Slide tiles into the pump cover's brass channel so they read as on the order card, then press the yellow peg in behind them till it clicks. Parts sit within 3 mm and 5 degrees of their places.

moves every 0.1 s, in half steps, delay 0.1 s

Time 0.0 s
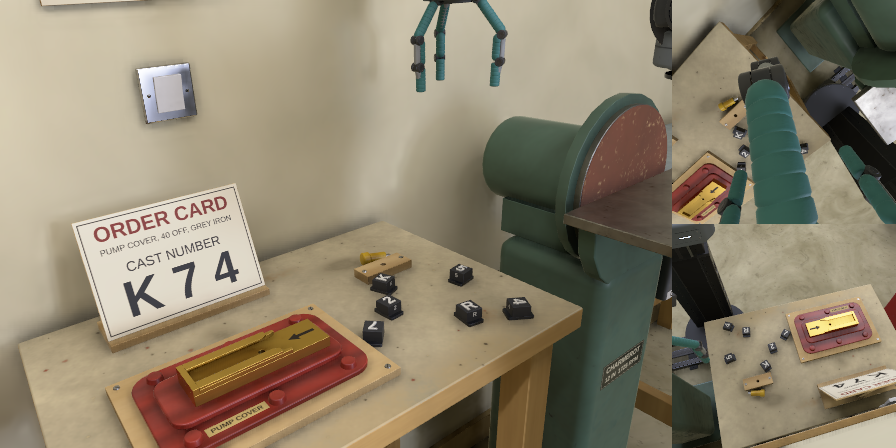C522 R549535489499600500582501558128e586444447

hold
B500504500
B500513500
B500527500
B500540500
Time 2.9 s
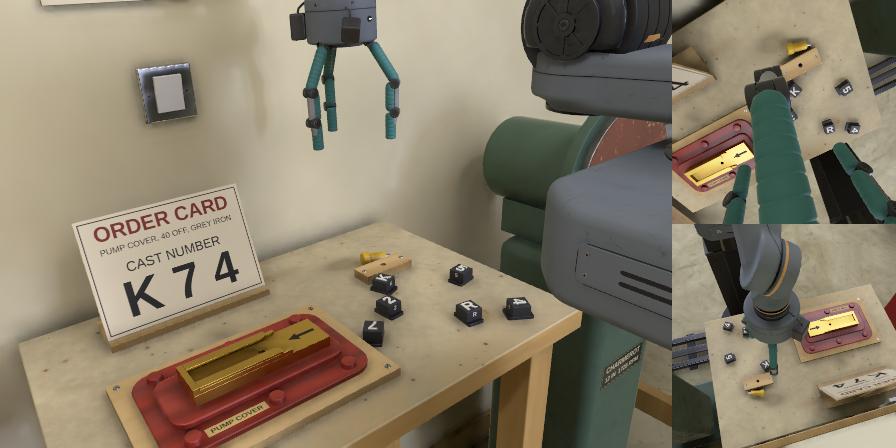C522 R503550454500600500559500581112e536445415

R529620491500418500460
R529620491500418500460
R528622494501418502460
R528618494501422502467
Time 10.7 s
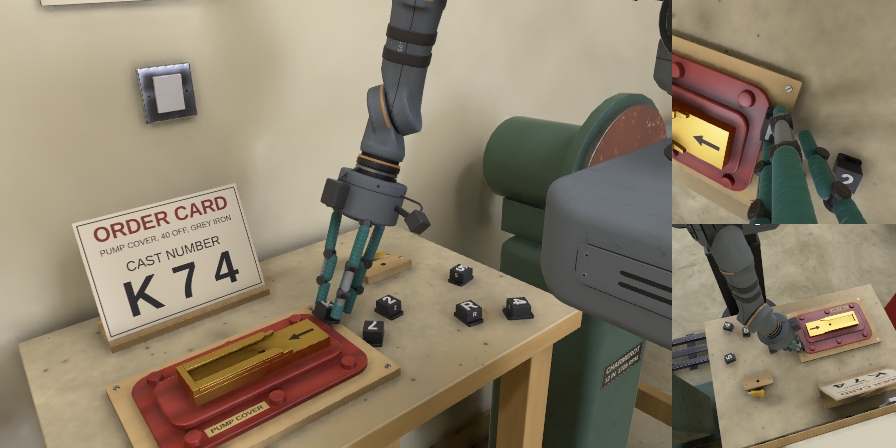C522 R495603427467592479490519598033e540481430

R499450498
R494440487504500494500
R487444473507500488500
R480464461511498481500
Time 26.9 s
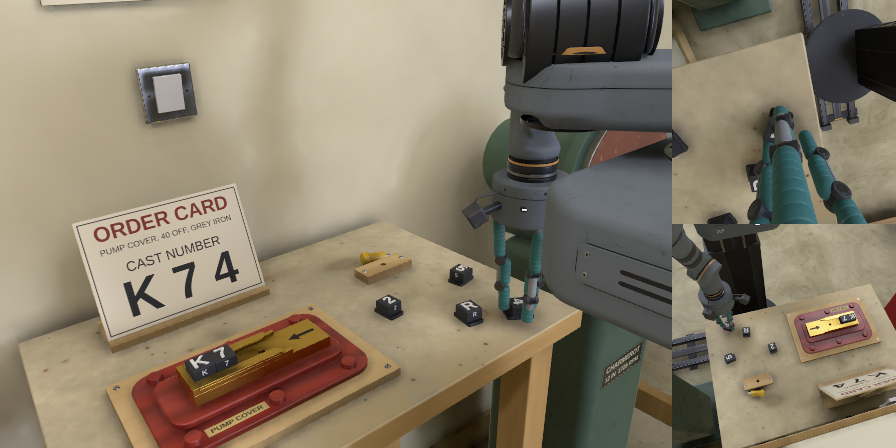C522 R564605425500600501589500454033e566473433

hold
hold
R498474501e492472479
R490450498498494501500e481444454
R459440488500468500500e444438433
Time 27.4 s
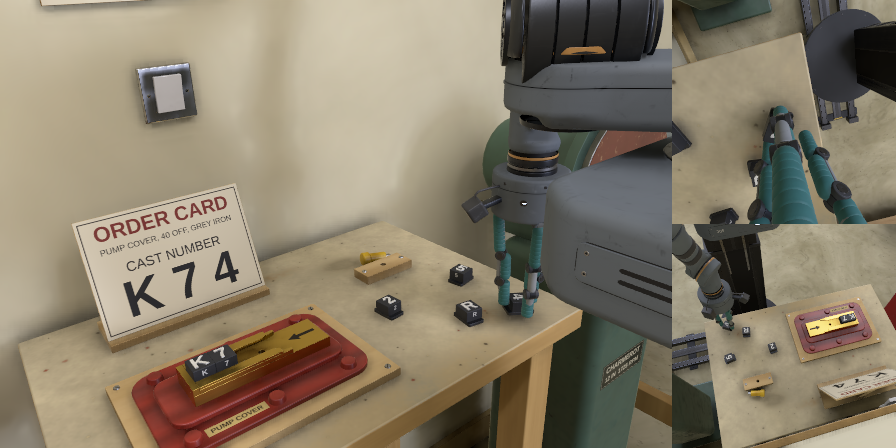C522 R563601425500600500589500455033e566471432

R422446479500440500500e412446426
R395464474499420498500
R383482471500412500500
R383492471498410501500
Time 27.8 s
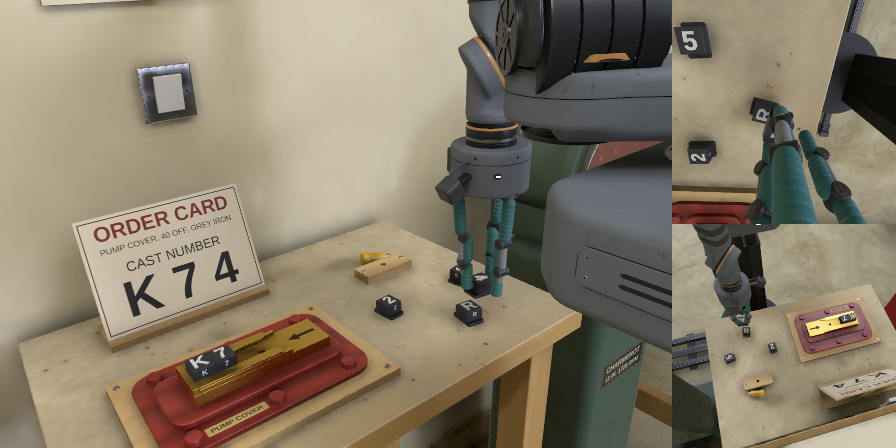C522 R542592419501600500600499509033e543459415

R385492472501410502500
R386492469501412502500
R387492471500410500500e417498440
R385494472500410500500e425504438
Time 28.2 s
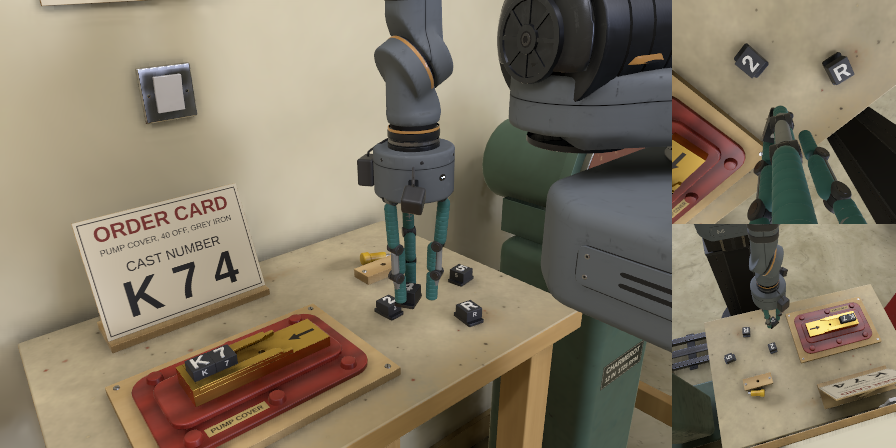C522 R520590413500600500578500563033e527458406

R382494469501408502500
R380492470501410502500
R385492472499412503500
R413504479499432503500
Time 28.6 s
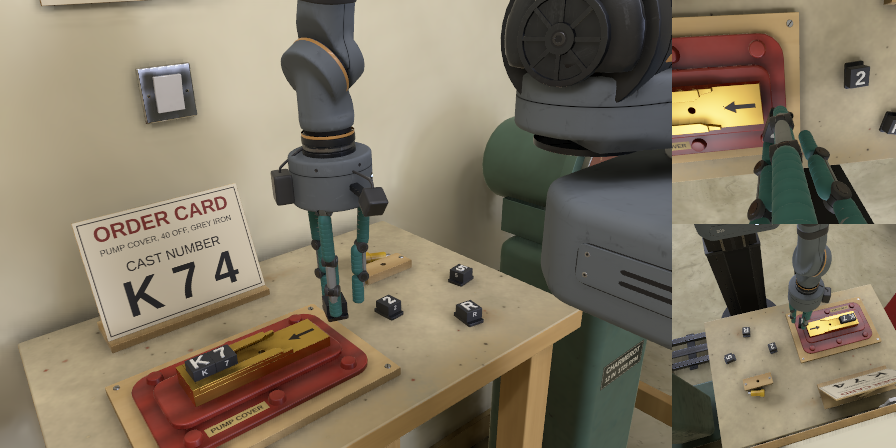C522 R492588406501600500511499599033e507459391

R448520487499460503500
R476518496499482503500
hold
hold
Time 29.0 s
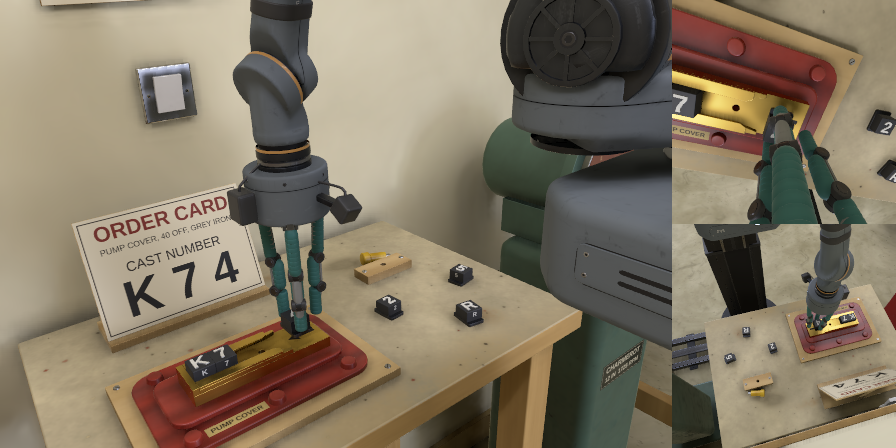C522 R484591404500600500491500600033e502463390

hold
R500500500
hold
R497504499
R491510495
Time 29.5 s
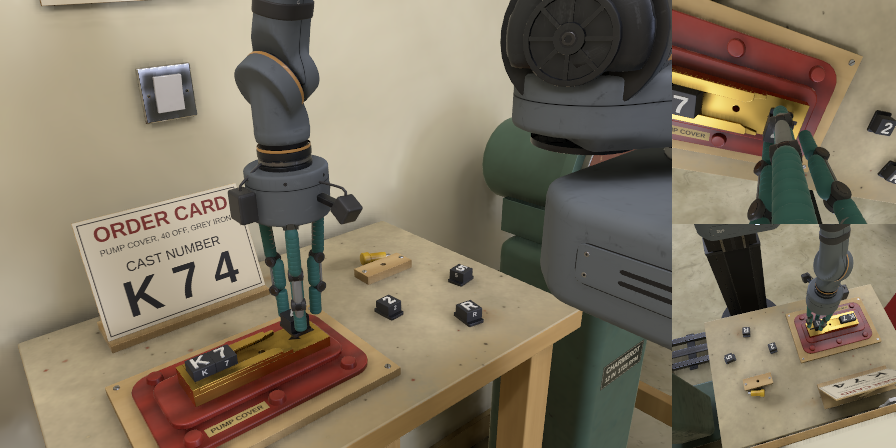C522 R484591404500600500492500600033e502463390

R485516492
R484516490
R487510491500498500510
R493504494
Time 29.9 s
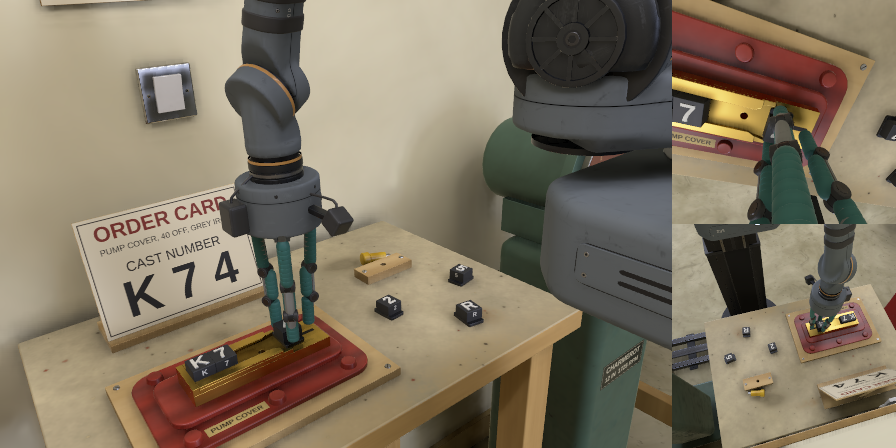C522 R481594402500600500492500600033e500465389

R499500498500500500500
R500500500
R494500496
R481498487500502500500
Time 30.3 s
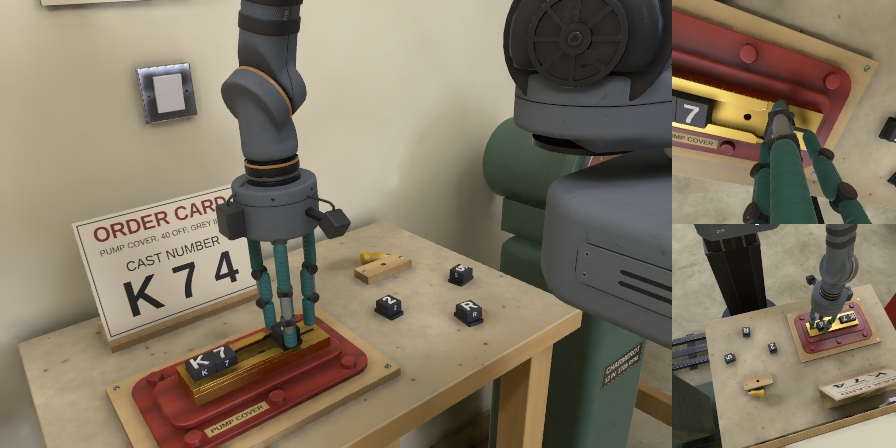C522 R480594401500600500491500600043e499466389

R470498479
R464498475
R460500472
R454500468
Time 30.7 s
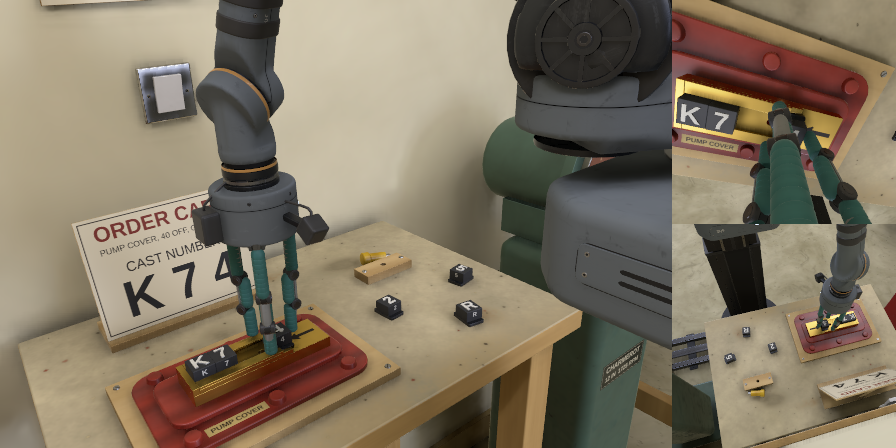C522 R473594396500600500492500600043e495467383

R454500468
R465500477
R478500486
R490500493
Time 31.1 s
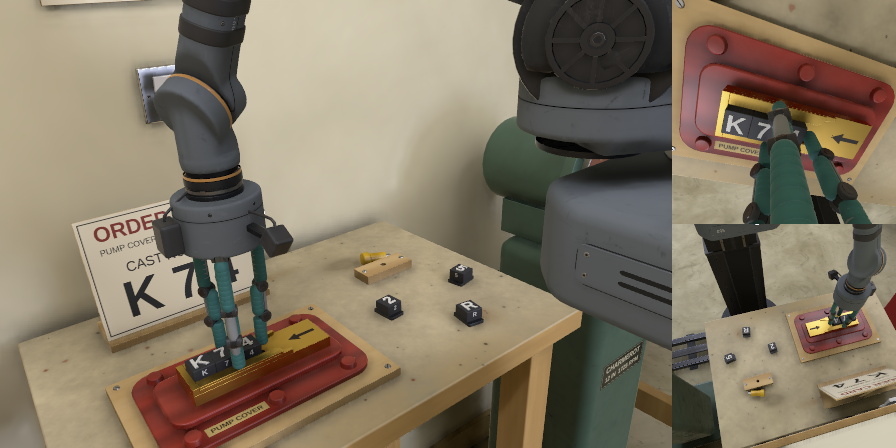C522 R466594391501600500492500600043e492469379

hold
hold
R504478503500500500496
R509458514500504500500
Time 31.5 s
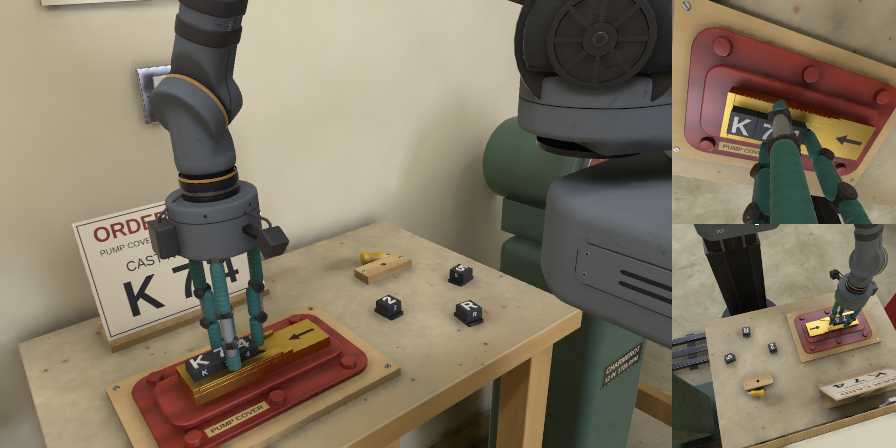C522 R465593391500600500492500600043e492469378

R524464546496520497500
R541484582493536494500
R548500603492544493500
R551510609492546493500
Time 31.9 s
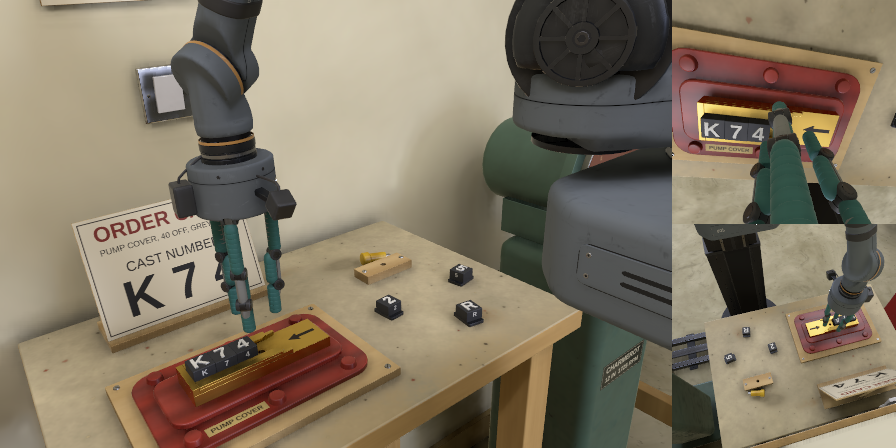C522 R473587406503600496515504599039e498466390

R552512606494546492500
R552510606496546491500
R550510607498546490500e530536579
R550512607498546490500e532542578
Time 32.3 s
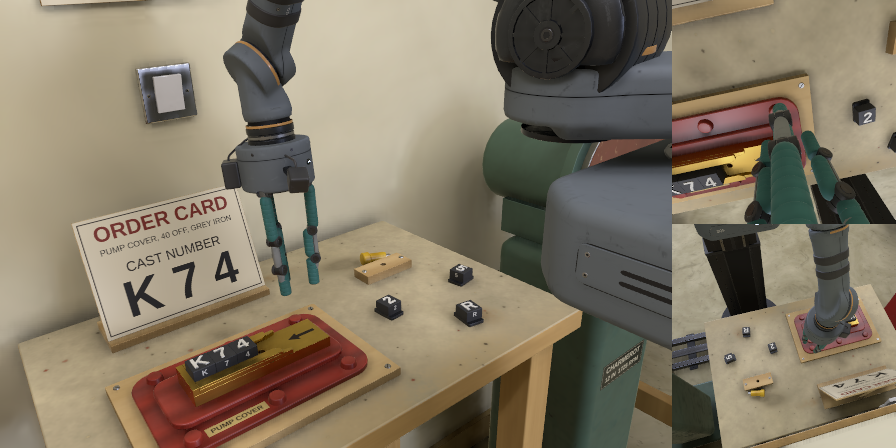C522 R484590429508599489549506587039e505472410

R550512607497546488500
R550512607499546487500
R550512607499546487500
R552512606499546487500
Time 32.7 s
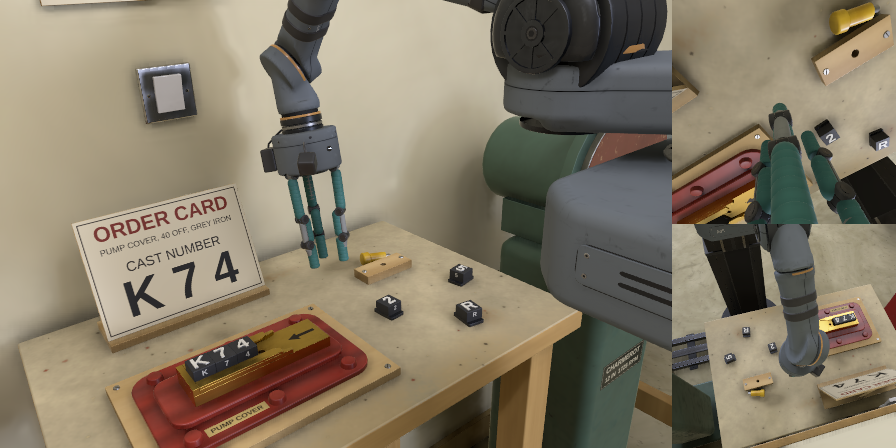C522 R493592450512598484573502568039e510480423

R548512603500544487500
R545514596501540488500
R531524565501528493500
R513532533501514497500
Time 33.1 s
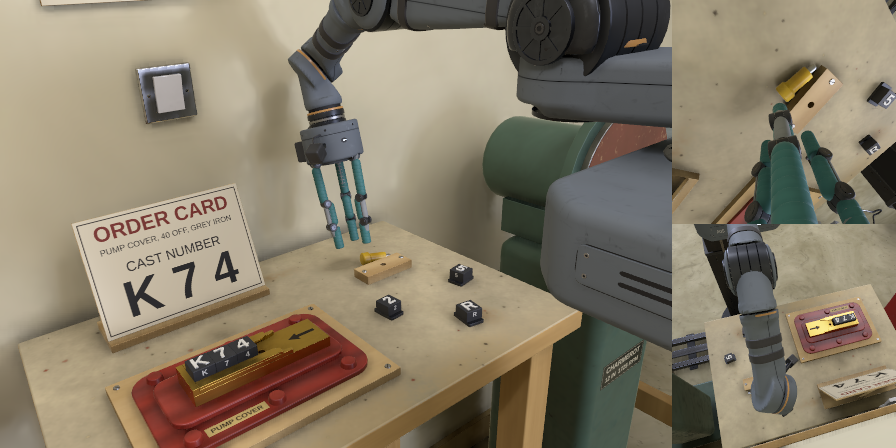C522 R504595471515596478591495542039e519497441

R501522511502504499500
R497508504
hold
hold
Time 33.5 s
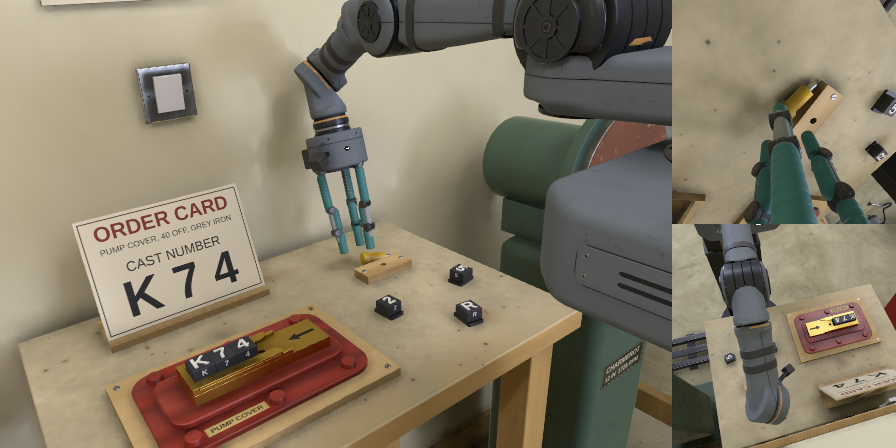C522 R504599474516596478592494539039e522505444

hold
hold
hold
R498498501
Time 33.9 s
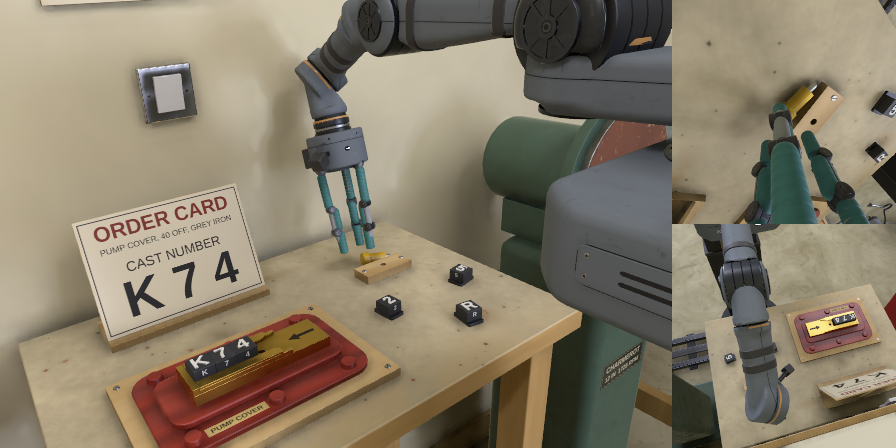C522 R504599474515596478592494539039e522505444

hold
R498500501
hold
hold
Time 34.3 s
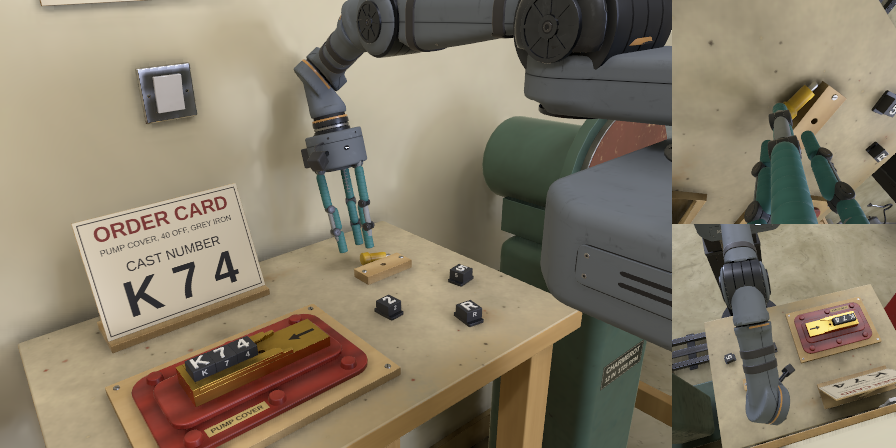C522 R504599474515596478592494539039e522505444

R502518499
R504536498501500497500
R502536499
R500526500
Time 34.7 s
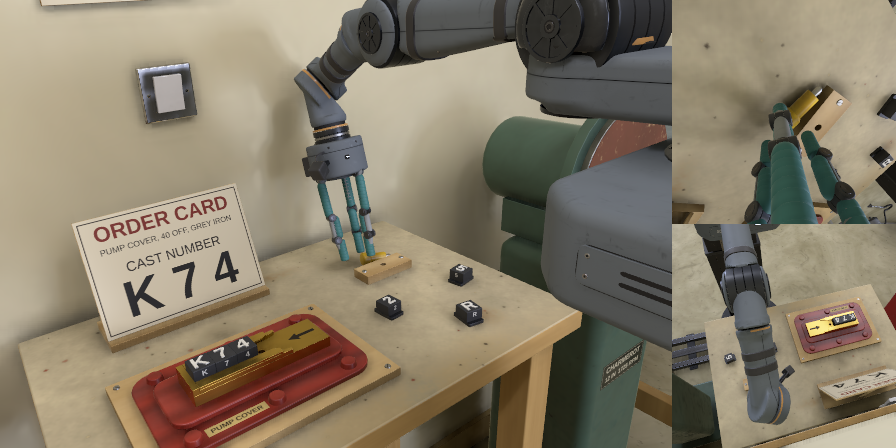C522 R504605474517596478592493539039e522510444

R500514500
hold
hold
R500502500500500500479
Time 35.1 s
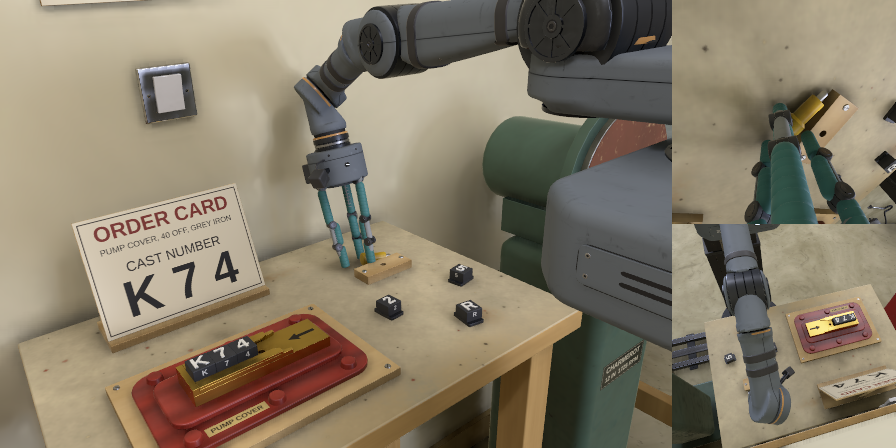C522 R504606474517596479592493539039e522512444

hold
hold
R496502502501500502500
hold
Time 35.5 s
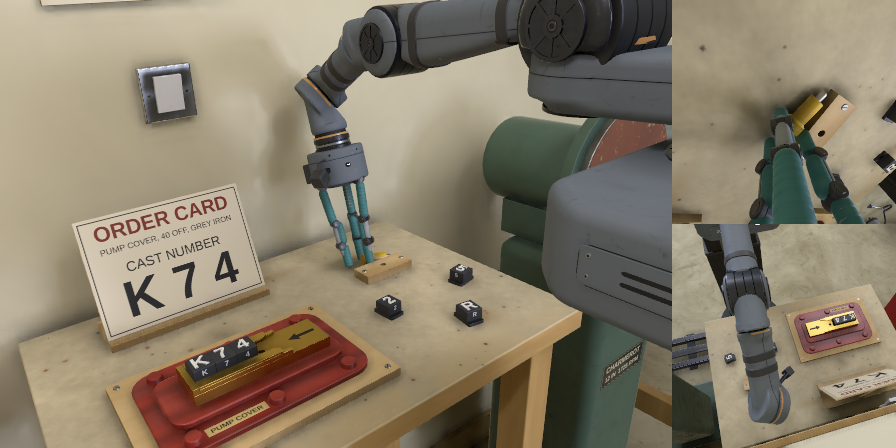C522 R505606473517596478592493539028e522512444

hold
hold
hold
hold
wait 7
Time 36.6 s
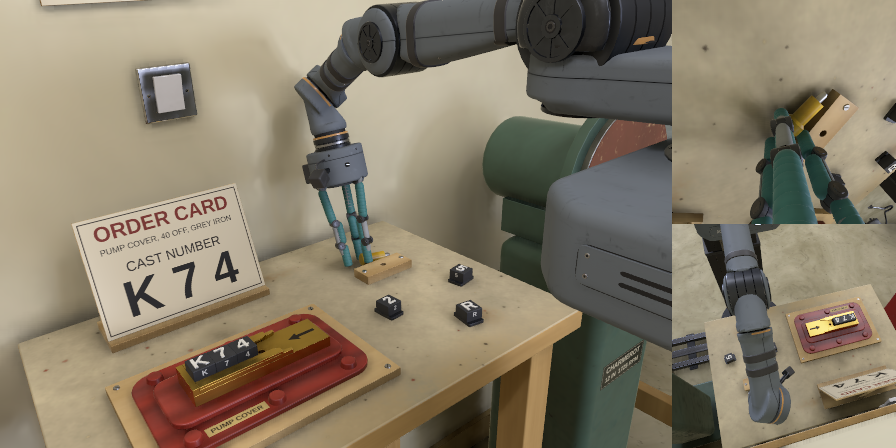C522 R504606473516596479592493539027e522511444

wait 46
R501478502
R499452498499500503500
R489430476494500511500
R482422451489500523500
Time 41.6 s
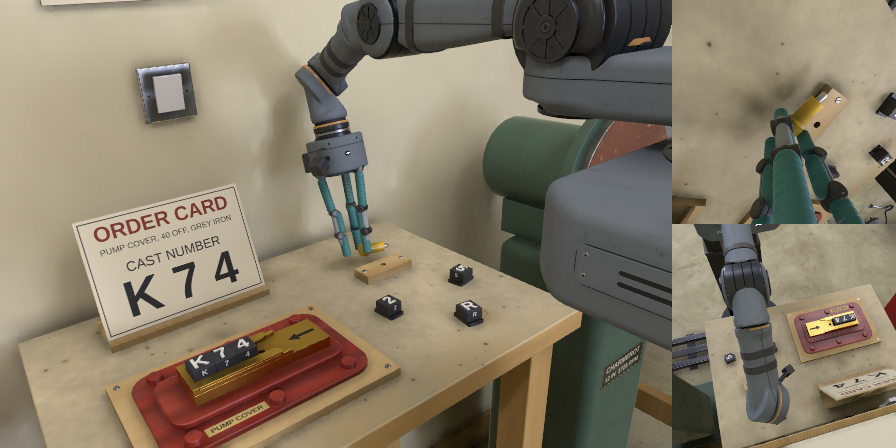C522 R503597472512597477592498539027e522500443

R473440429485498534500e517408474
R466468414480498542500
R463484407479500545500
R462486410479500545500
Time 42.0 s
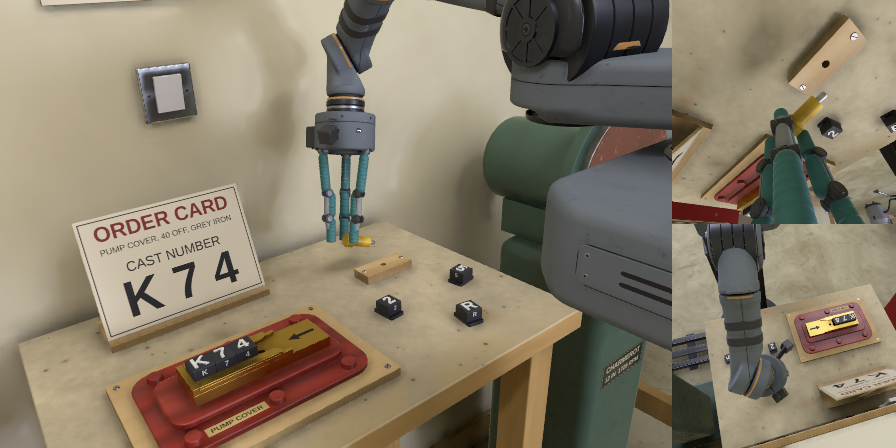C522 R497588457488594468589525538027e525486439

R464484409478500548500
R464484409478500548500
R462484410480500547500
R462484410480498547500
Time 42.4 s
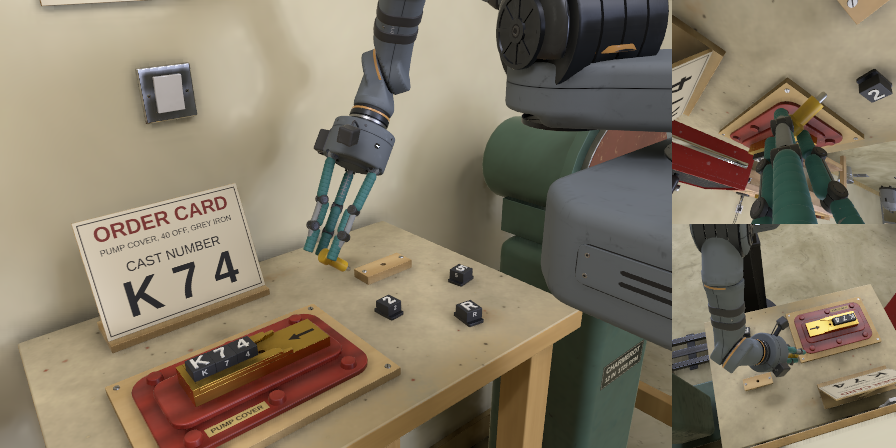C522 R490585437458579455575558532027e532480436

R462484410481500549500e520538500
R465482411481502549500
R464482409483502548500
R466482412483502548500
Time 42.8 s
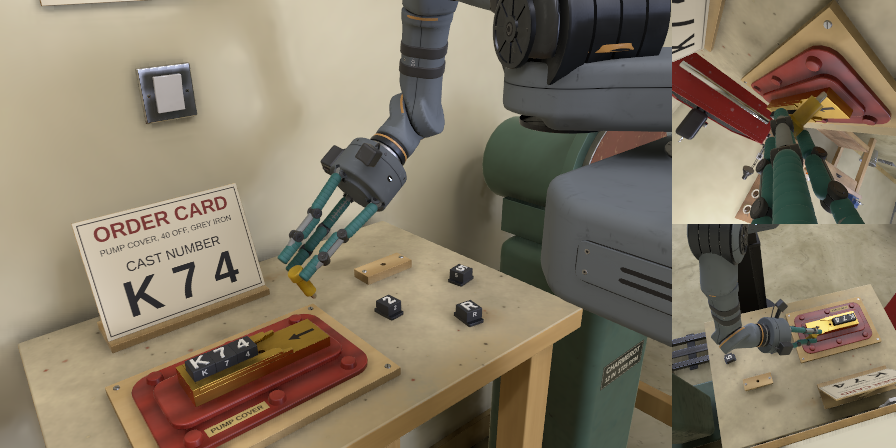C522 R481581415431549446545587521027e536489436

R467482416483502548500
R470486421485502544500
R480504443490502531500
R489520468492500517500
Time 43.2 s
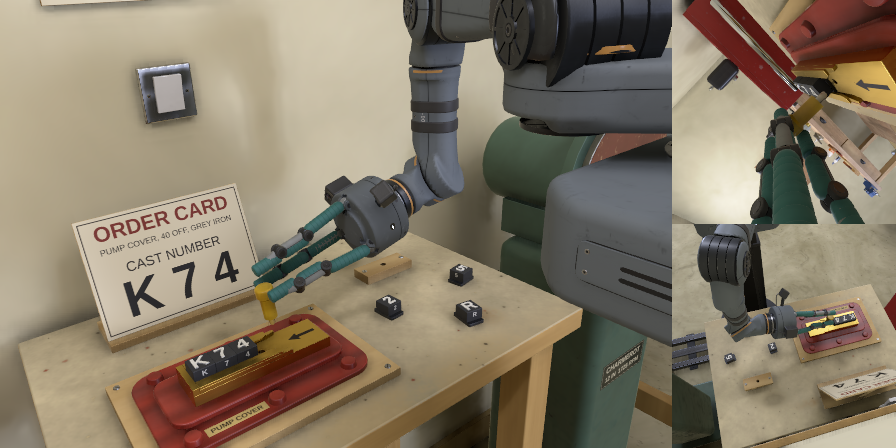C522 R475579399419520444517598511027e536505436

R496516486497500508500
hold
hold
hold
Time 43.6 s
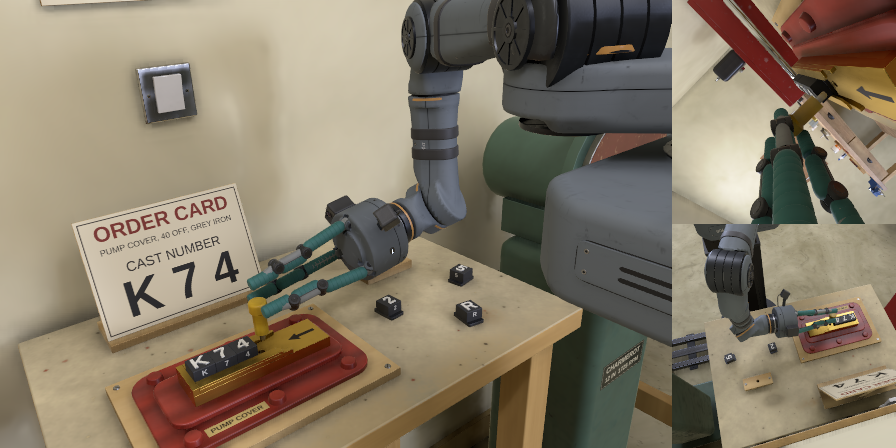C522 R474581397419516444513599509027e535510436

hold
hold
R501502502
hold
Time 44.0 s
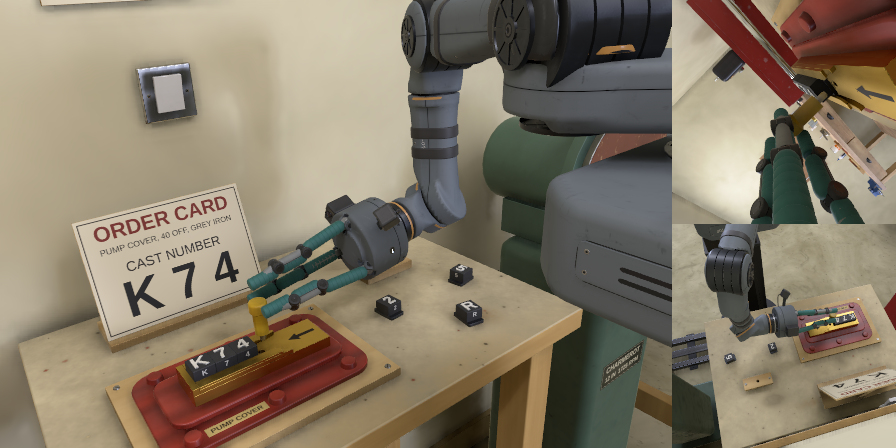C522 R474581397419516444513599509027e535510436

hold
hold
hold
hold
hold
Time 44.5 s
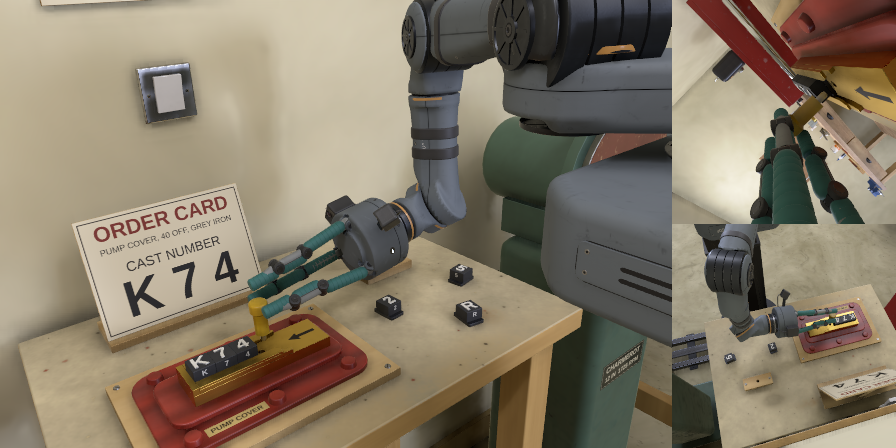C522 R474581397419516444513599509027e535510436

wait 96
R500506500493500503500
R497514499487500506500
R497518499489500505500
R498520501
